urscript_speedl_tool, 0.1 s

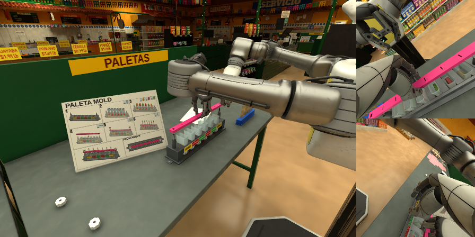R 211 267 700, 0 100 0, -62 0 -78, 27, tips 15 29 134, 26 72 135, 7 73 135, -11 44 71. L 106 366 793, 0 100 0, -75 0 66, 19, tips 15 -31 134, 26 -66 135, 6 -66 136, -11 -46 60. Base. Camera 1328, -1 44 90, 100 1 0

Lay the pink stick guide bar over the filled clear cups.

speedl(in_tool([0.000, 0.000, 0.000, 0.00, 0.00, 0.00]), a=5) # right
rq_move(189) # right
set_thumb([0.000, 0.000, 0.000]) # right
set_index([0.000, 0.000, 0.000]) # right
set_middle([0.000, 0.000, 0.000]) # right
set_ring([0.000, 0.000, 0.000]) # right
speedl(in_tool([0.001, -0.009, 0.021, 0.01, 0.00, 0.04]), a=5) # left
rq_move(246) # left
set_thumb([0.000, 0.000, 0.000]) # left
set_index([0.000, 0.000, 0.000]) # left
set_middle([0.000, 0.000, 0.000]) # left
set_ring([0.000, 0.000, 0.000]) # left
set_base([0.000, 0.000, 0.00])
